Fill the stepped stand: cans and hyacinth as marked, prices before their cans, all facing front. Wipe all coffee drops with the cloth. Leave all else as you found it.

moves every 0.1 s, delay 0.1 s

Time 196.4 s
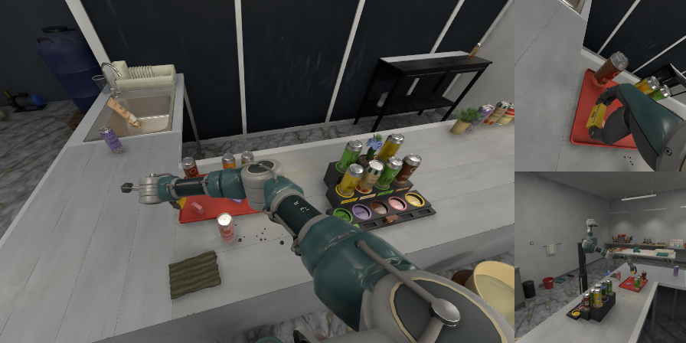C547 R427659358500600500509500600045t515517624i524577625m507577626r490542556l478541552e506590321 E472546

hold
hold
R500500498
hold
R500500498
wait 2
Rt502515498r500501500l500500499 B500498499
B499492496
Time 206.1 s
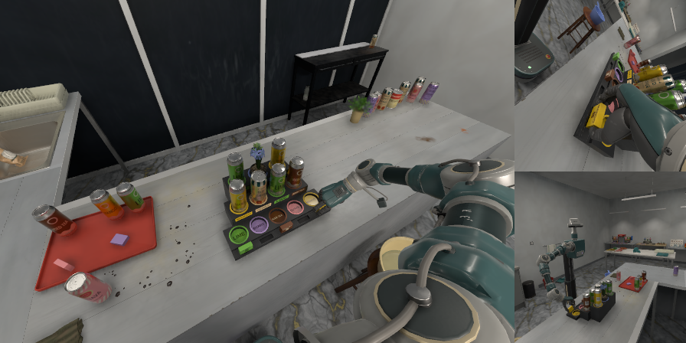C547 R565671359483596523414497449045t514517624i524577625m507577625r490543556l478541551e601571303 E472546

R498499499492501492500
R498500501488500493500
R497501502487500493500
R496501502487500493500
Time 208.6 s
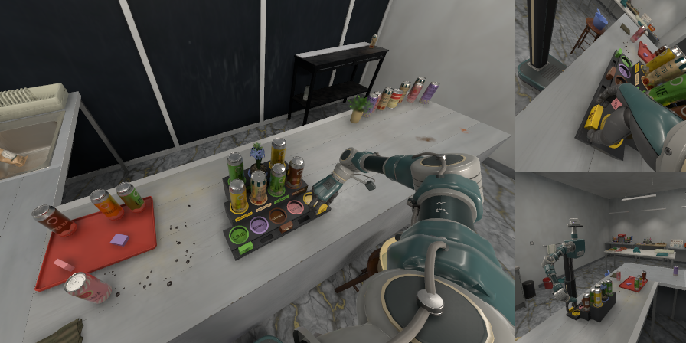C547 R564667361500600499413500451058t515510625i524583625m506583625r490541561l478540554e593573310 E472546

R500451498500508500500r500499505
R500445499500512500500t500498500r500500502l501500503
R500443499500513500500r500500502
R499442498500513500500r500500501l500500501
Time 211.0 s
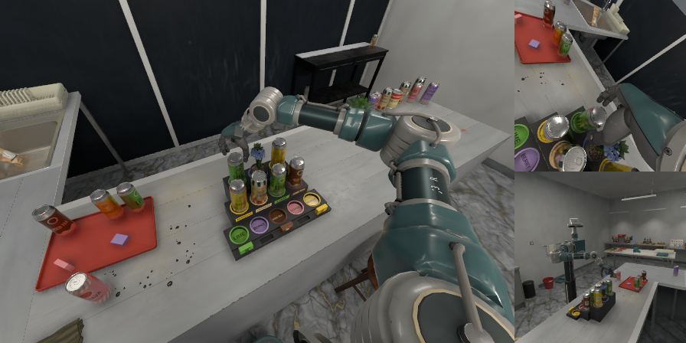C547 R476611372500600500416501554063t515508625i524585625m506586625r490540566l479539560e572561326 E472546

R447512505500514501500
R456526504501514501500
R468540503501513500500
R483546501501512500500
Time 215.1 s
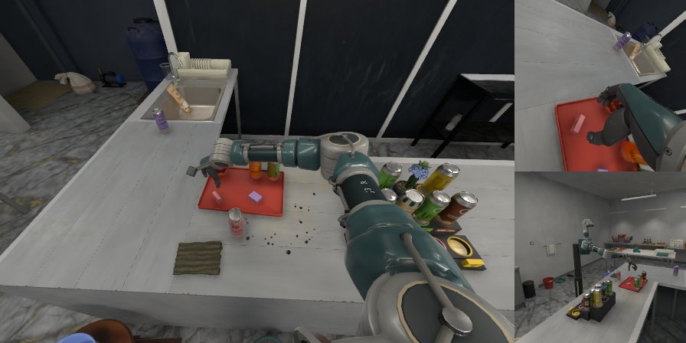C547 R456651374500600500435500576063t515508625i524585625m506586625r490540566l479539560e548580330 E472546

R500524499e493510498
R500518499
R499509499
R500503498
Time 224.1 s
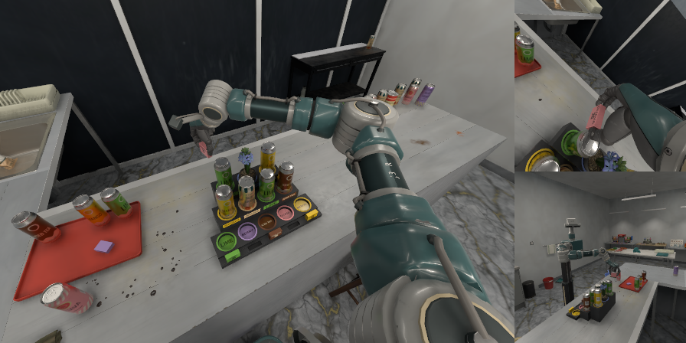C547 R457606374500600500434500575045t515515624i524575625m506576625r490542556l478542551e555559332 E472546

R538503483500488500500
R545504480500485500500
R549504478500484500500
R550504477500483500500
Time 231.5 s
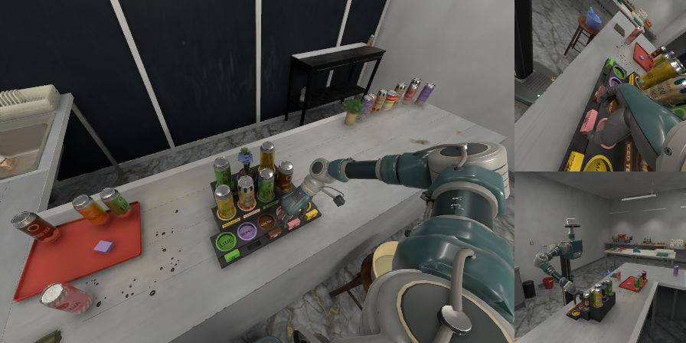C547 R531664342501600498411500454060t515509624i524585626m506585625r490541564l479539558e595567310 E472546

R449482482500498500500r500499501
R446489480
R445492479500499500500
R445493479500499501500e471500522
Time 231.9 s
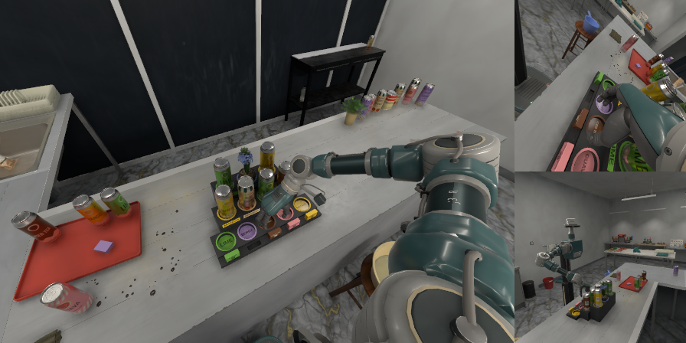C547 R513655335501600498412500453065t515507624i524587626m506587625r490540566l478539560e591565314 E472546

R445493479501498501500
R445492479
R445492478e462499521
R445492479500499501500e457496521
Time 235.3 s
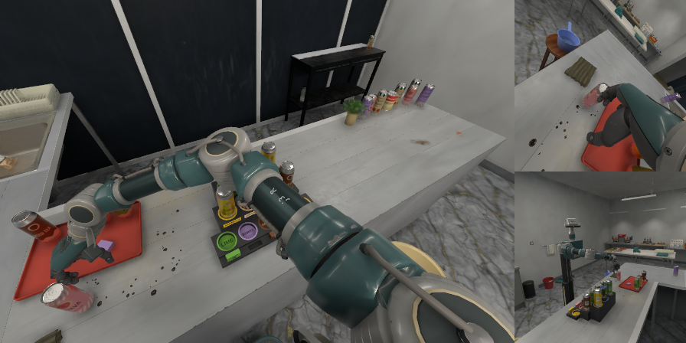C547 R393640289500600500417500444065t515507624i524587626m506587625r490540566l478539560e489568318 E472546

B499529500
B498541500
B498548500
B499546501
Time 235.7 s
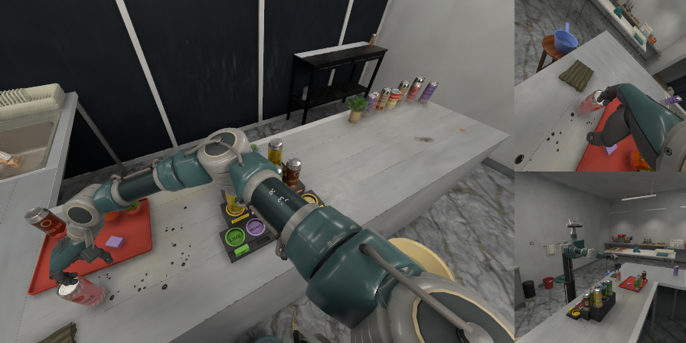C547 R393640289500600500417500444065t515507624i524587626m506587625r490540566l478539560e488568317 E472546

B499537500
B499522500
hold
hold
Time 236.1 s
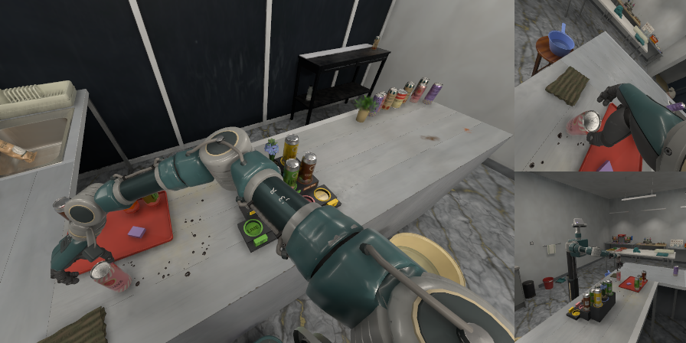C547 R395641290500600500417500444065t515507624i524587626m506587625r490540566l478539560e492567319 E472546

hold
hold
hold
hold
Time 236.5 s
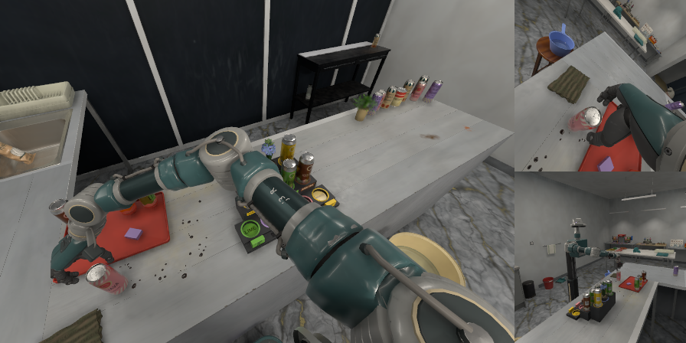C547 R393640289500600500417500444065t515507624i524587626m506587625r490540566l478539560e488568318 E472546

hold
hold
hold
R499507499e498513497
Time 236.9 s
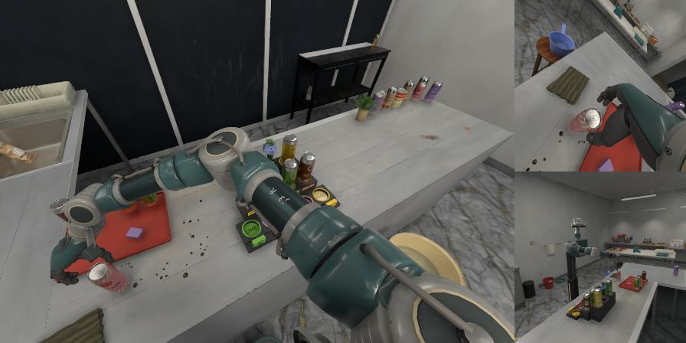C547 R393640289500600500417500444065t515507624i524587626m506587625r490540566l478539560e489568318 E472546

R496516499e498523494
R496525499e499530492
R498527500t500503500i500498500m500497501e499531491
R500524499t500509500i500492500m500492501e502528492
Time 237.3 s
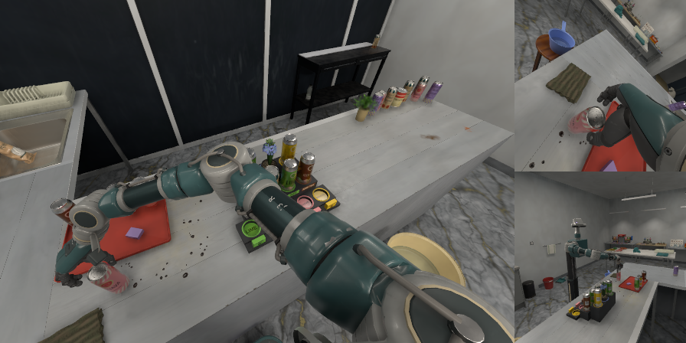C547 R392649290500600500417500444064t515507624i524587626m506587625r490540566l478539560e489578315 E472546

R501517499t500512500i500489500m500488500e502524493
R501510499t500511500i500489500m500488500e502517495
Rt501500500i500501500m500500499e501511496
Rt501509499i499500500m500499499r500500498l501500498
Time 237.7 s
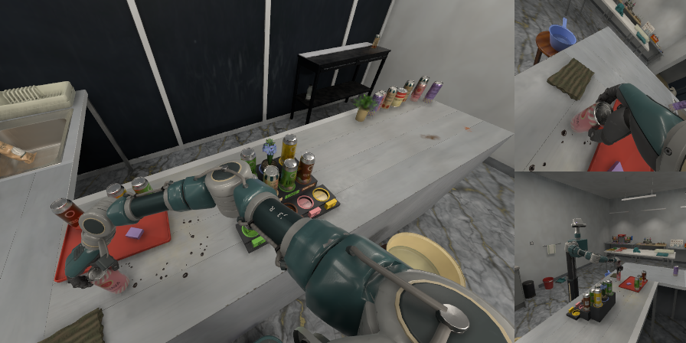C547 R392654290500600500417500444049t515514625i524578626m506577626r490540566l478539560e489585313 E472546

Rt501518497i499496499m500495498r500500497
Rt501520497i499492499m500492498r500500497l501500497
R500500498t501521496i499488498m500488497r500500497
Rt501521496i499487498m500487497r500500497l501500498
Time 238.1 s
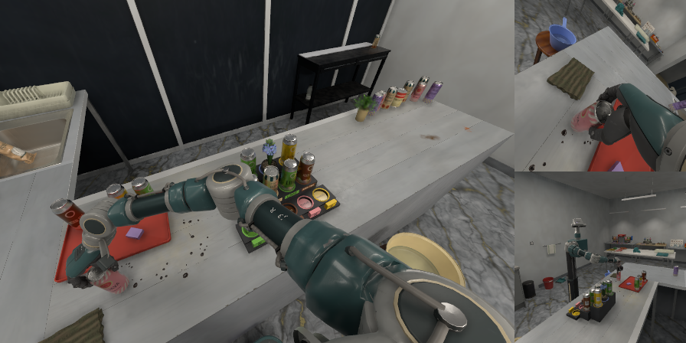C547 R392654290500600500417500444046t515517624i524578625m506578625r490540562l479539556e489586313 E472546

Rr500500497l501500498
R500493498r500500497l500500498e501501500
R500481498e503500502
R500466499m500489498r500501497l500500498
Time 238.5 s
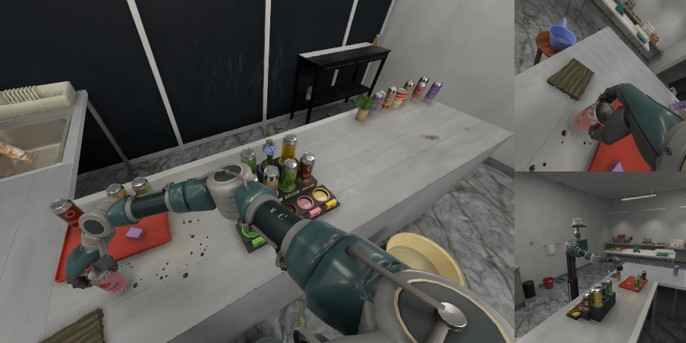C547 R392653289500600500417500444045t515517624i524577625m506577625r490540559l479539554e490586313 E472546

R501453500
R502445500
R504442500500501500500i499489498r500501499l500501499
R511445504e510470514
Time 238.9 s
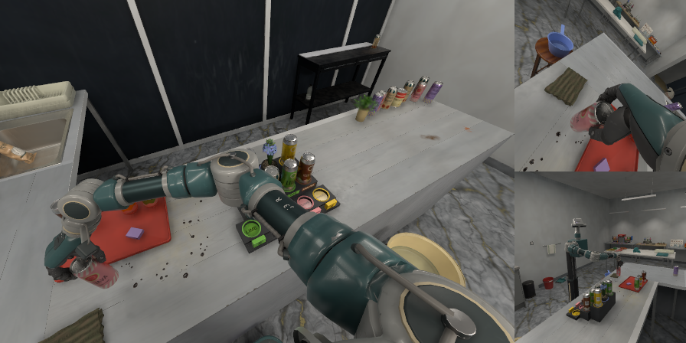C547 R393631290500600500417500445045t515517624i524577625m506577625r490541557l479540552e492576318 E472546

R523452510e521474518
R537465517r499501499l500501499e533482521
R546480521e545490522
R551491523500501500500e549496520
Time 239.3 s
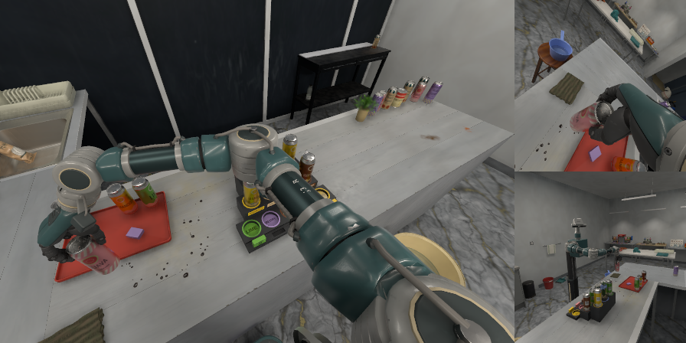C547 R405616297500600500417500445045t515517624i524577625m506577625r490542556l478541551e505568327 E472546

R552497523e550502516
R551498523e551503512
R551499523e552501509
R551500523500501499500e553500506
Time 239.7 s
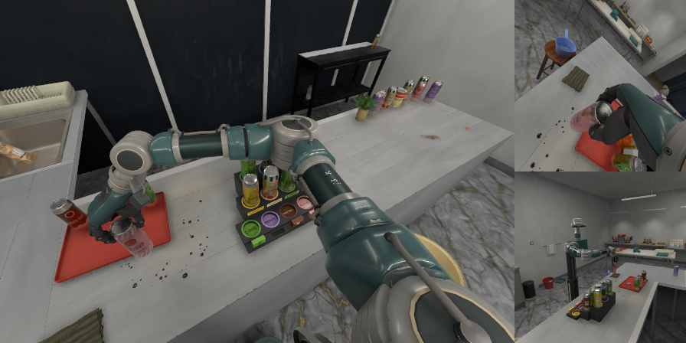C547 R426616307499600500416499446045t515517624i524577625m506577625r490542556l478541551e526568333 E472546

R551499524e550502502
R551499523e549500499
R551499523e549499496
R551500523e549500493
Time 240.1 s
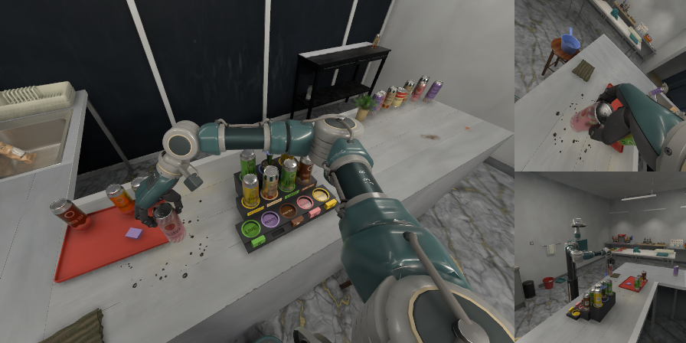C547 R444615316499600500416500446045t515517624i524577625m506577625r490542556l478541551e542568333 E472546

R551499523500501499500e547500490
R550499523e544500488
R550499523e543498486
R551499523e541498484
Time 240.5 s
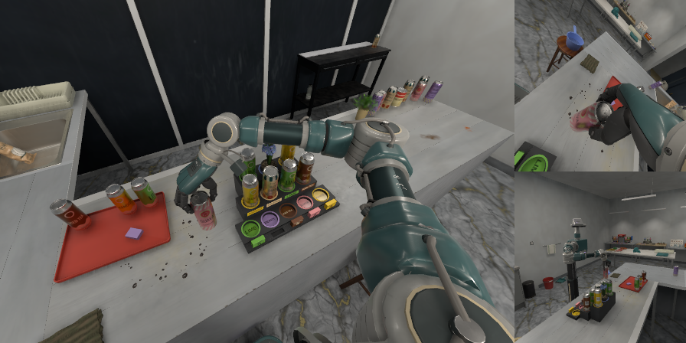C547 R467615328500600500415500447045t515517624i524577625m506577625r490542556l478541551e566567328 E472546

R551499523500501500500e540497482
R551499523e535497482
R551499523e531497482
R551498523e530496481
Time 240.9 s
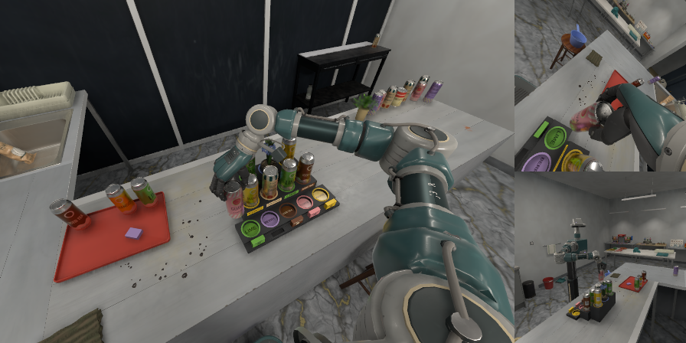C547 R488615339499600500415499448045t515517624i524577625m506577625r490542556l478541551e582566321 E472546

R551498523500501499500e525494483
R551498523
R550498523
R550499523
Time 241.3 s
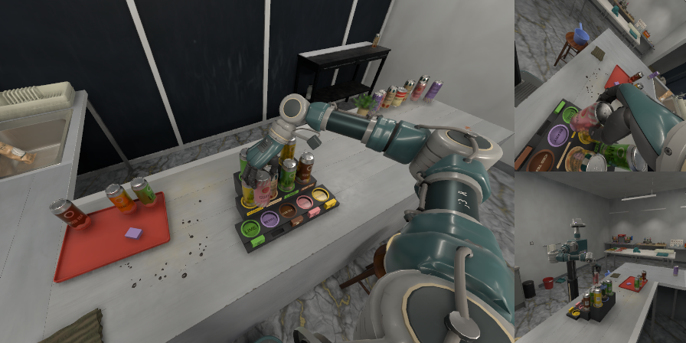C547 R509615349499600500414499449045t515517624i524577625m506577625r490542556l478541551e591564314 E472546

R551499523500501499500
R551499523
R551499522
R549503522
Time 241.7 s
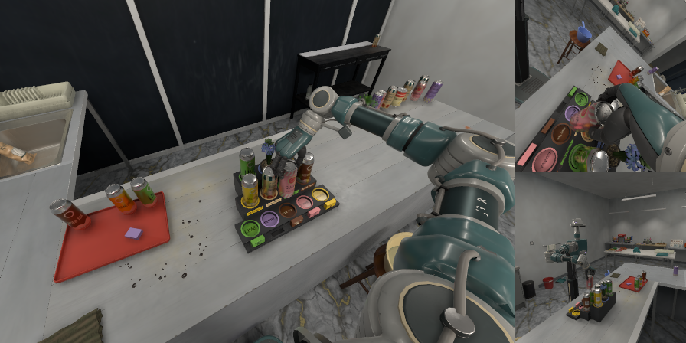C547 R530615360500600500414499450045t515517624i524577625m506577625r490542556l478541551e596563310 E472546

R548511521
R541524518500501499500e498501502
R530537513
R517545507
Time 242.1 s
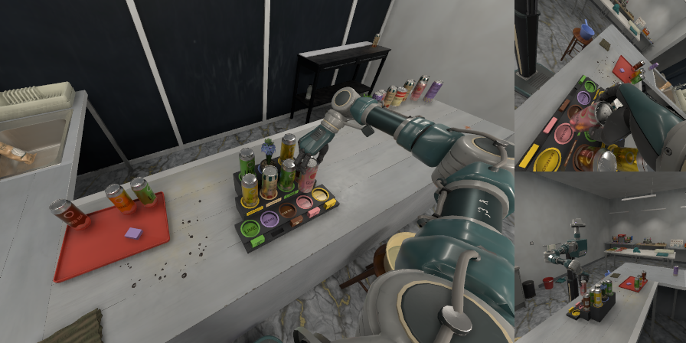C547 R546625368500600499413499450045t515517624i524577625m506577625r490542556l478541551e596564310 E472546

R507547502
R501540499
R499530498501501500500
R499518497
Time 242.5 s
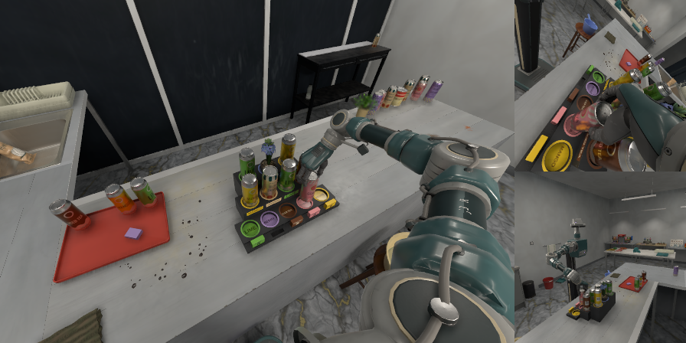C547 R548642369500600499413500451045t515517624i524577625m506577625r490542556l478541551e593569311 E472546

R500507498
hold
hold
hold
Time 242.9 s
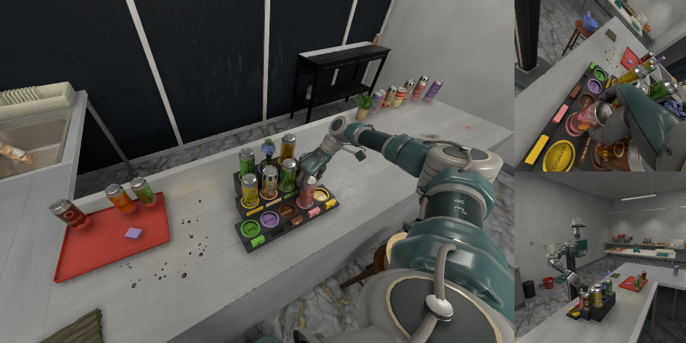C547 R548644369500600500413500451045t515517624i524577625m506577625r490542556l478541551e593570311 E472546

R499498498
hold
R498497497
hold
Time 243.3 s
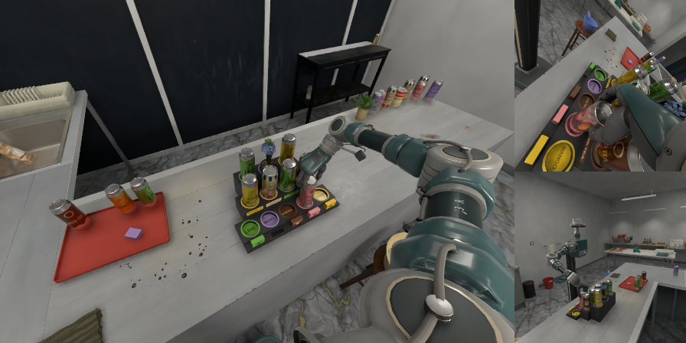C547 R548644369500600500413500451045t515517624i524577625m506577625r490542556l478541551e593570311 E472546

hold
hold
R502501498502500501500
R503503497503500502500
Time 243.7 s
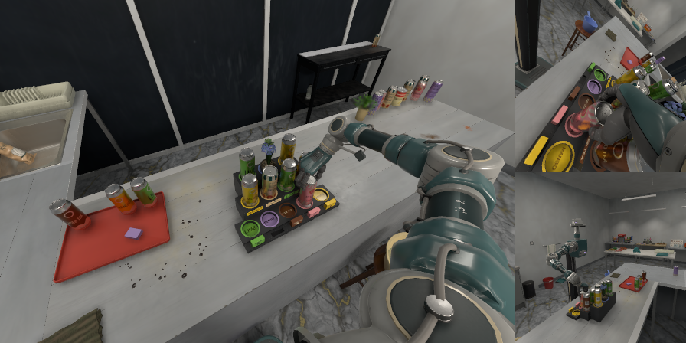C547 R548644369499600501413500451045t515517624i524577625m506577625r490542556l478541551e593570311 E472546

R503506497502500502500
R500507497
R499509498
R499509498
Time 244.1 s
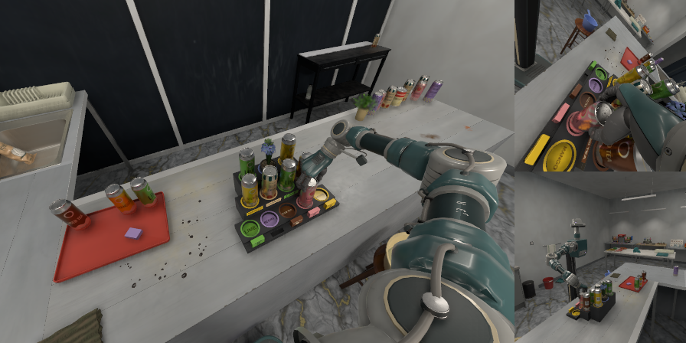C547 R549648369497600502413499451045t515517624i524577625m506577625r490542556l478541551e593571311 E472546

R500507498
R500505498
R499502498
R499500498
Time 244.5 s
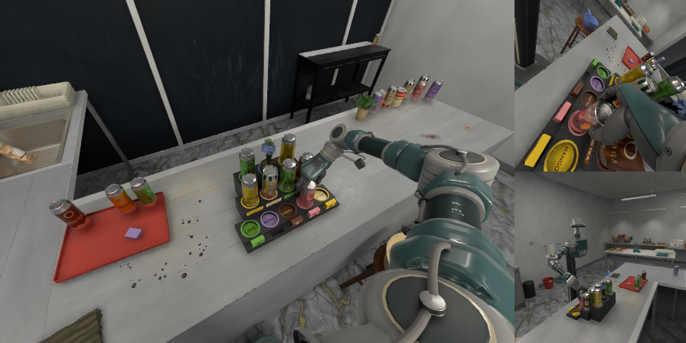C547 R549651369497600502413499451045t515517624i524577625m506577625r490542556l478541551e593572311 E472546

hold
hold
Rt500511499i499495500m500494499
Rt499500500i500499500m500499500
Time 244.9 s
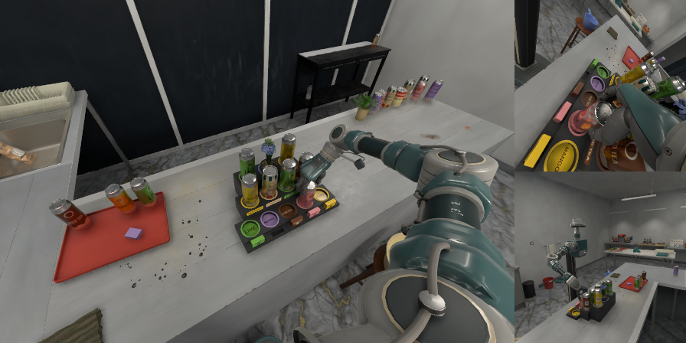C547 R549651369497600502413499451046t515516624i524577625m506577626r490542556l478541551e593572311 E472546

Rt500499500i500501500m500501500
R499499498t500499500i500502500m500502500
Rt500499500i500502500m500502500
Rt500498500i500503500m500503500
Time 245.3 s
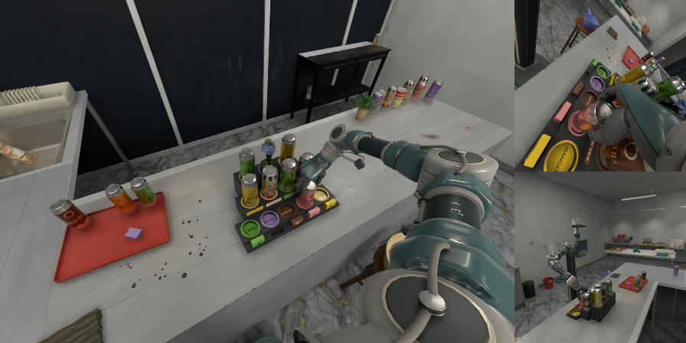C547 R549651369497600502413499451051t515514625i524580626m506579626r490542556l478541551e593572311 E472546

Rt500495500i500504500m500504500r500500503l500500502
Rt500497500r500499504l500499503
Rr500498507l501498506
hold
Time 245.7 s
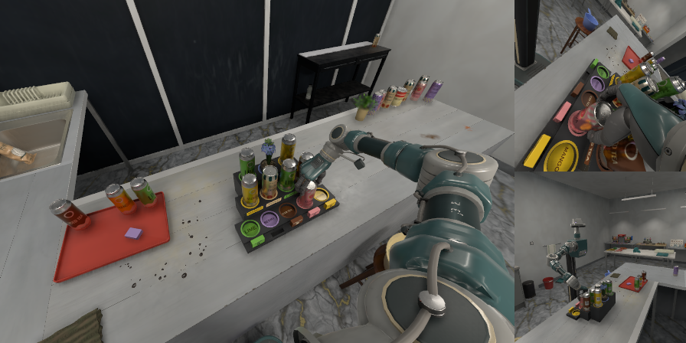C547 R549651369497600502413499451058t514510625i524583626m506583626r490541559l478540554e593572311 E472546

R500494499t501498500i500502500m500502500r500500504l500500503
R500485499501500499500r500500502l500500502
R499475498t500495500i499505500m500505500r500500502
R499470497t500495500i499506500m500506500l501500501
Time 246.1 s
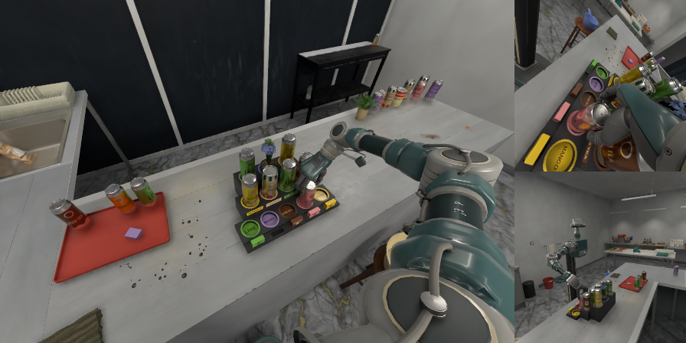C547 R549647369498600503413500451061t515508625i524585626m506585626r490540564l478539558e593571311 E472546

R499470498i500504500r500500501l501500501
R500476498
R499484499t500499500
hold
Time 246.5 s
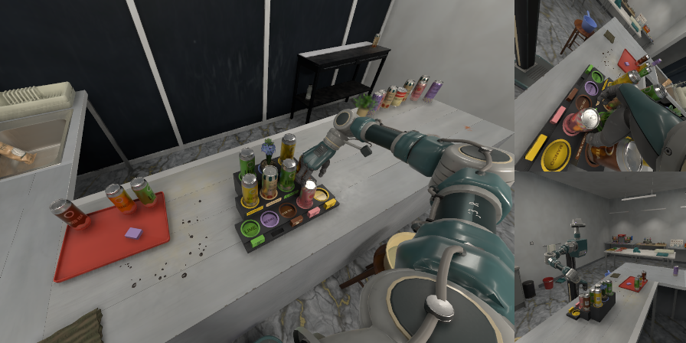C547 R549636369498600503413500451071t515504625i524590626m506590626r490540566l479539559e596568309 E472546

hold
hold
hold
B500503500
R500499498 B500513500
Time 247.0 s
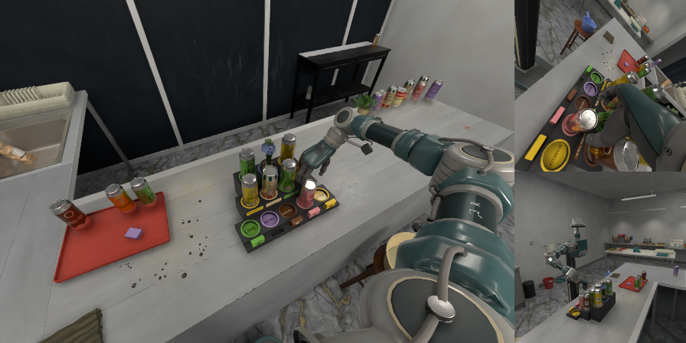C547 R549636369498600503413500451071t515503625i524590626m506590626r490540566l479539559e596567309 E472546

B500527500
B501542500
B501554501
B501562501
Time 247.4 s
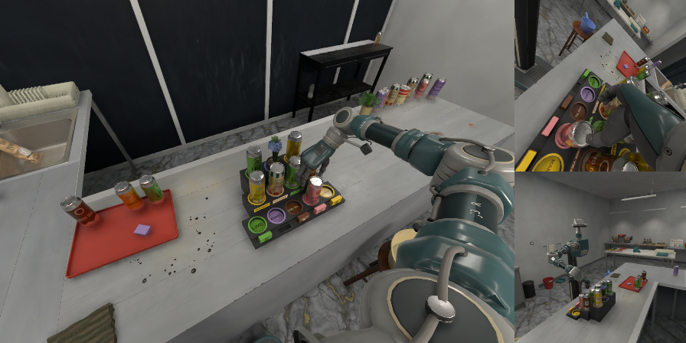C547 R548636368498600503413500451071t515503625i524590626m506590626r490540566l479539559e595567308 E472546

B501565501
B501564500
B501558500
B501550500
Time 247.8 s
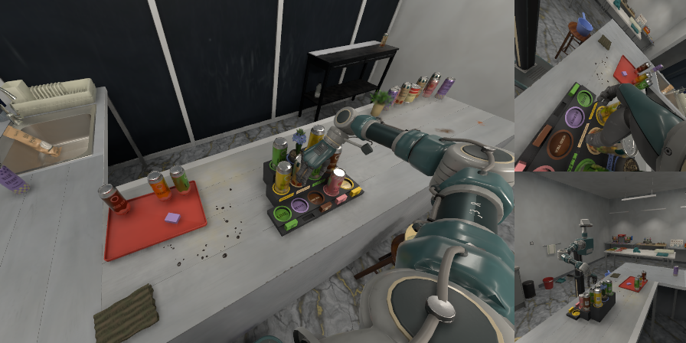C547 R549635369498600503413500451071t515503625i524590626m506590626r490540566l479539559e597567309 E472546

B501538501
B500525500
B500510500
hold
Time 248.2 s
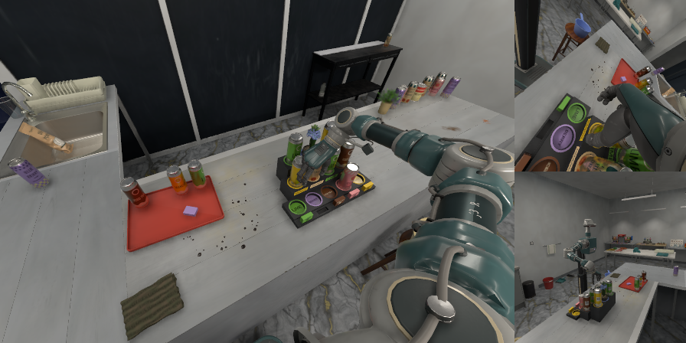C547 R550636370499600503413500451071t515503625i524590626m506590626r490540566l479539559e598568310 E472546

hold
hold
hold
hold
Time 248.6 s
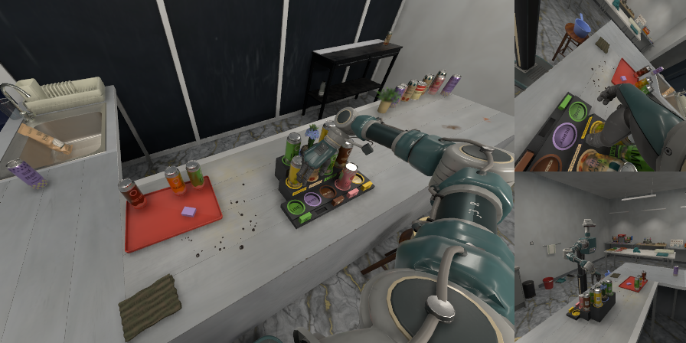C547 R549636369498600503413500451071t515503625i524590626m506590626r490540566l479539559e595567308 E472546

hold
hold
hold
hold
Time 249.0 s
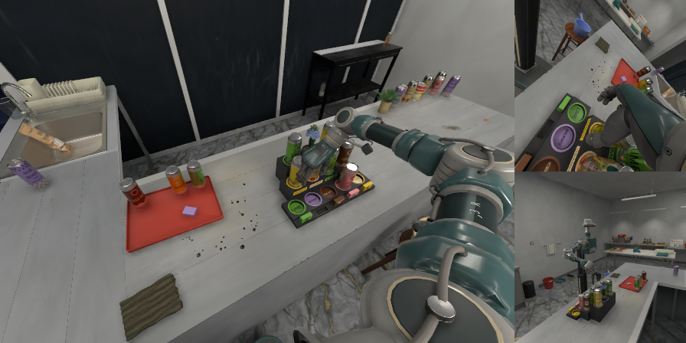C547 R549636369498600503413500451071t515503625i524590626m506590626r490540566l479539559e596567309 E472546

hold
R487502496503502501500
R474505493505504503500
R461508490508507504500
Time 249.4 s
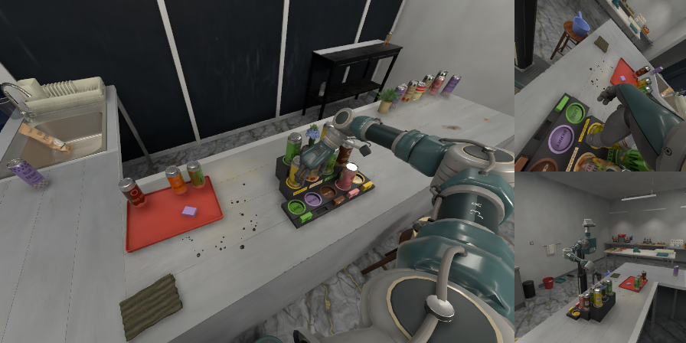C547 R544637368497600506412500453071t515503625i524590626m506590626r490540566l479539559e597567308 E472546

R453510489510508504500
R447512488511509505500
R445513488512509505500
R445514488513509504500
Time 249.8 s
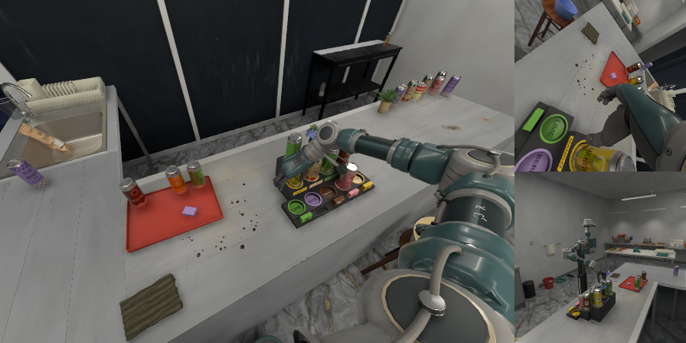C547 R527641365493598519407500463071t515503625i524590626m506590626r490540566l479539559e599568306 E472546

R444513487513509504500
R444513487513510504500e488507511
R446512488512509503500e484506515
R450511489511508503500e482507516
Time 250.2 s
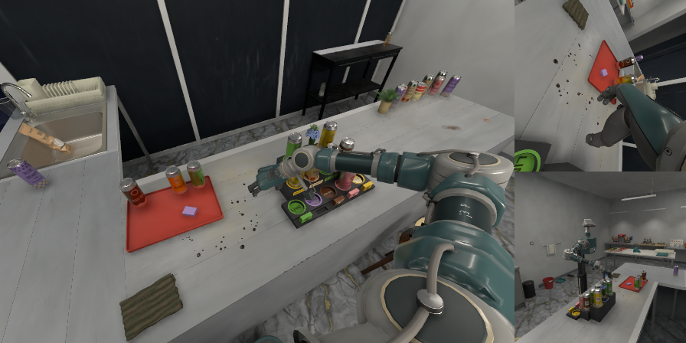C547 R502647360492592539403501478071t515503625i524590626m506590626r490540566l479539559e594571311 E472546

R455510489510506503500e481516513
R458509489510506502500e482527508
R456511488510507501500e478542504
R452512489512509501500
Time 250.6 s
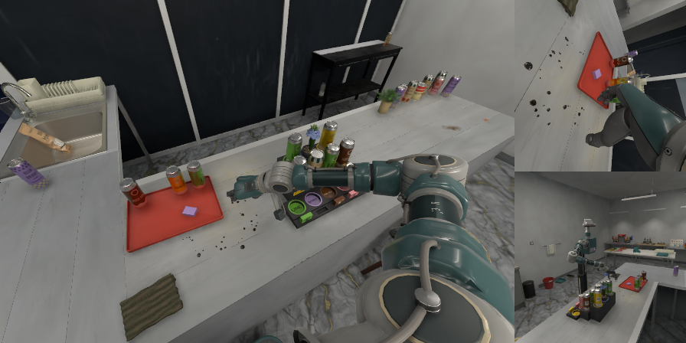C547 R485651356494586551401501487071t515503625i524590626m506590626r490540566l479539559e585582315 E472546

R447513489513509501500
R444513489513510501500
R443513489513510500500
R444514489514510500500
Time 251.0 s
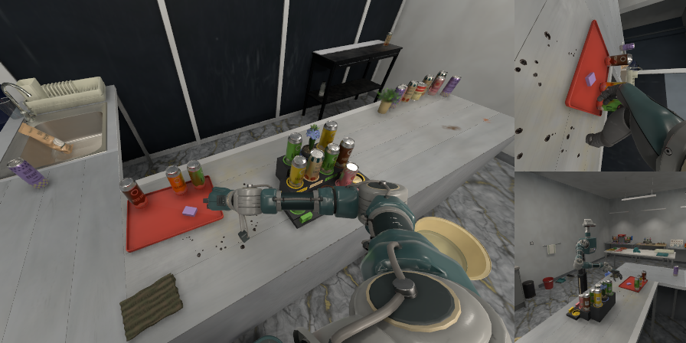C547 R463656352500576565400500500071t515503625i524590626m506590626r490540566l479539559e567604314 E472546

R444515489514509499500
R444515488514509498500e434536485
R446513489513509498500e435527485
R451512490511508498500
